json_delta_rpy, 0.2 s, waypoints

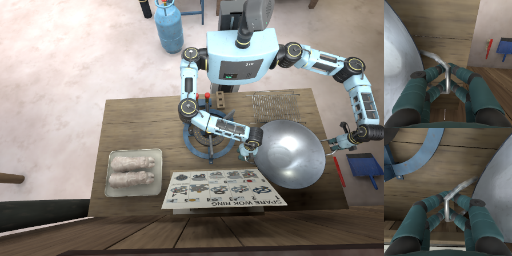R 508 29 876, 17 1 -99, -9 100 -1, 0, tips 18 -3 130, 19 6 131, -19 1 129, -19 -5 130. L 468 497 877, 0 -1 -100, -8 100 -1, 0, tips 18 3 130, 19 -6 131, -19 -5 130, -19 4 130. Base. Camera 698 -202 1831, -35 -5 -93, 2 100 -5

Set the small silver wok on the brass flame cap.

{"right": {"position": {"x": -6.7, "y": 3.0, "z": 34.4}, "thumb": {"thumb_x": 1.0, "thumb_y": 37.0, "thumb_z": -33.0}, "index": {"index_x": 0.0, "index_y": -49.0, "index_z": -59.0}, "middle": {"middle_x": 0.0, "middle_y": -44.0, "middle_z": -55.0}, "ring": {"ring_x": 0.0, "ring_y": 46.0, "ring_z": -55.0}}, "left": {"position": {"x": -6.7, "y": 3.0, "z": 35.9}, "rotation": {"roll": 0.0, "pitch": 0.3, "yaw": 0.1}, "thumb": {"thumb_x": 0.1, "thumb_y": -36.7, "thumb_z": -33.7}, "index": {"index_x": 0.0, "index_y": 47.9, "index_z": -58.0}, "middle": {"middle_x": 0.0, "middle_y": 45.9, "middle_z": -56.0}, "ring": {"ring_x": 0.0, "ring_y": -45.6, "ring_z": -54.9}}, "base": {"forward": -0.1, "left": -0.2, "turn_left": 0.0}}
